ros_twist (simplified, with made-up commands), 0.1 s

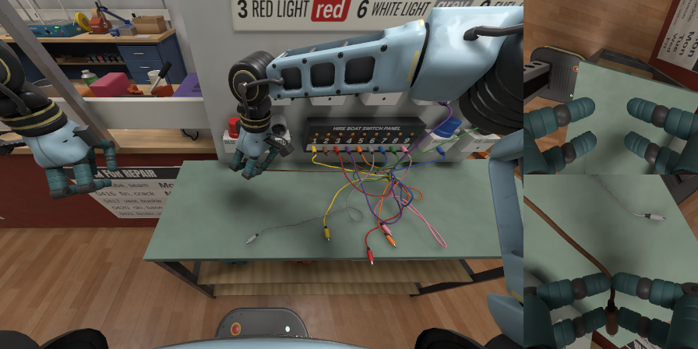R 441 16 173, 1 2 -100, -77 64 1, 0, tips 19 -7 108, 19 9 109, -19 12 108, -19 -11 108. L 363 328 221, 0 0 -100, 96 27 0, 25, tips 19 21 109, 19 -21 109, -19 -21 109, -19 21 109. Base. Head 0 48. Camera 132 2 502, 67 0 -75, 0 -100 0

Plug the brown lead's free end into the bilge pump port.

right_twist: {linear: {x: 0.002, y: -0.005, z: -0.001}, angular: {x: 0.00, y: 0.00, z: 0.00}}
right_gripper: {position: 0.000}
right_thumb: {thumb_x: 0.000, thumb_y: 0.000, thumb_z: 0.000}
right_index: {index_x: 0.000, index_y: 0.000, index_z: 0.000}
right_middle: {middle_x: 0.000, middle_y: 0.000, middle_z: 0.000}
right_ring: {ring_x: 0.000, ring_y: 0.000, ring_z: 0.000}
left_twist: {linear: {x: 0.002, y: -0.005, z: 0.001}, angular: {x: 0.00, y: 0.00, z: 0.00}}
left_gripper: {position: 0.026}
left_thumb: {thumb_x: 0.000, thumb_y: 0.000, thumb_z: 0.000}
left_index: {index_x: 0.000, index_y: 0.000, index_z: 0.000}
left_middle: {middle_x: 0.000, middle_y: 0.000, middle_z: 0.000}
left_ring: {ring_x: 0.000, ring_y: 0.000, ring_z: 0.000}
cmd_vel: {linear: {x: 0.000, y: 0.011}, angular: {z: 0.00}}
head: {pan: 0.00, tilt: 0.00}
